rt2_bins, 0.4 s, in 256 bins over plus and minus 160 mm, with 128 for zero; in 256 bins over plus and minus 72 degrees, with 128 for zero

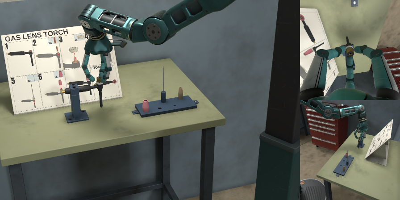R 616 109 1008, -7 13 -99, -48 86 15, 28, tips 0 -22 153, 19 11 152, -19 11 153. Base. Camera -671 1143 1771, 62 -63 -46, -72 -70 -2

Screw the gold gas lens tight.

0 128 128 128 122 125 205 208 128 128 128 128 128 128 128 128 128 128 128 128
